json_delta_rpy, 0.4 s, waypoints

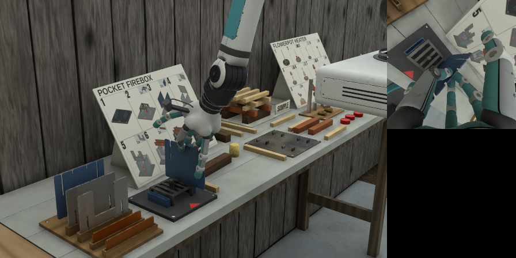R 500 271 139, 56 2 -83, 3 -100 -1, 4, tips 0 -9 146, 89 -29 145, 7 8 148, -7 8 147, -89 -29 145. Base. Camera -364 1114 596, 67 -67 -32, -71 -70 -1

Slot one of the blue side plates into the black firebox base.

{"arm": {"position": {"x": 5.6, "y": 21.6, "z": 48.8}, "rotation": {"roll": 0.2, "pitch": -0.2, "yaw": 8.4}, "grip": 0.11, "thumb": {"thumb_x": 0.0, "thumb_y": -7.1, "thumb_z": -0.3}, "index": {"index_x": 13.1, "index_y": -4.1, "index_z": -8.1}, "middle": {"middle_x": 4.1, "middle_y": 6.0, "middle_z": -0.4}, "ring": {"ring_x": -3.2, "ring_y": 5.1, "ring_z": -0.3}, "little": {"little_x": -13.2, "little_y": -4.0, "little_z": -8.1}}, "base": {"forward": 0.0, "left": -0.1, "turn_left": 0.0}}
